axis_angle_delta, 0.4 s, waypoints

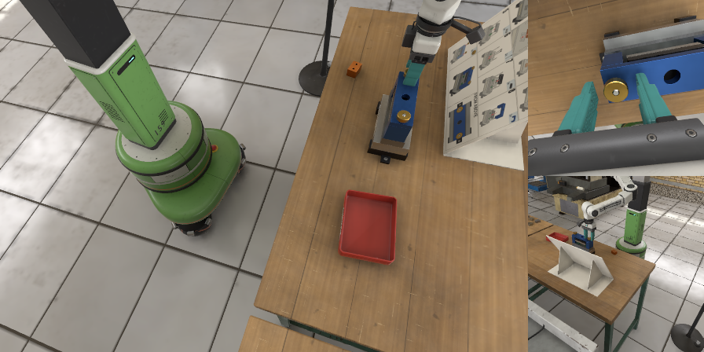R 826 172 980, 0 1 -100, 12 -99 -1, 50. Base. Camera 796 -507 1561, -27 40 -87, 90 43 -8

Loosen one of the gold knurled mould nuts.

position: 0.0 0.0 0.0; rotation: -0.87 0.44 0.22 0.3; gripper: 0.0
base: 0.0 0.0 0.0
